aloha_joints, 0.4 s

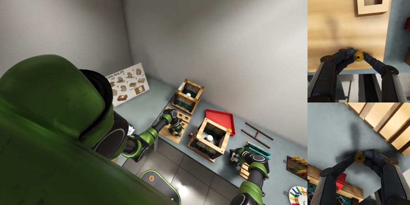R joints 11 22 46 43 -54 98, 601 -258 20, 0 0 -100, -65 -76 0, 20, tips 0 -19 145, 12 20 147, -12 17 146. L joints 3 6 70 40 -82 78, 482 172 27, 0 0 -100, -1 -100 0, 19, tips 0 20 145, 12 -17 146, -12 -16 146. Torso joints 798. Base. Camera 90 47 993, 43 38 -82, 66 -76 0
[0.055, 0.108, 1.220, 0.703, -1.424, 1.368, 0.15, 0.000, 0.020, 0.145, 0.012, -0.017, 0.146, -0.012, -0.016, 0.146, 0.190, 0.387, 0.804, 0.758, -0.950, 1.712, 0.16, 0.000, -0.019, 0.145, 0.012, 0.020, 0.147, -0.012, 0.017, 0.146, 0.798, 0.000, 0.000, 0.000]

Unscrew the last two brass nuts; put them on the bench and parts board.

[0.015, 0.067, 1.500, 0.707, -1.605, 1.529, 0.21, 0.000, 0.022, 0.145, 0.012, -0.021, 0.146, -0.012, -0.021, 0.146, 0.168, 0.323, 1.148, 0.678, -1.195, 1.865, 0.21, 0.000, -0.023, 0.145, 0.012, 0.022, 0.146, -0.012, 0.021, 0.146, 0.798, 0.000, 0.000, 0.000]
